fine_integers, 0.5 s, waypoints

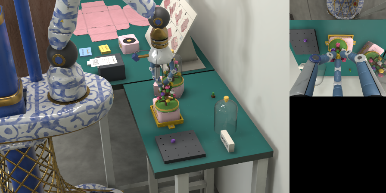R 399 -102 167, 0 1 -100, 49 87 1, 12, tips 0 -12 146, 13 8 147, -13 7 147. Base. Camera 89 -1597 1053, 14 84 -53, 98 -19 -5
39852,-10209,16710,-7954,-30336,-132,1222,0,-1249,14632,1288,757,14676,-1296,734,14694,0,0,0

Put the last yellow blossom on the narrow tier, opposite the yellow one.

39873,-10167,16795,-8048,-30353,-99,1702,0,-1455,14641,1516,887,14701,-1567,860,14686,28,23,3
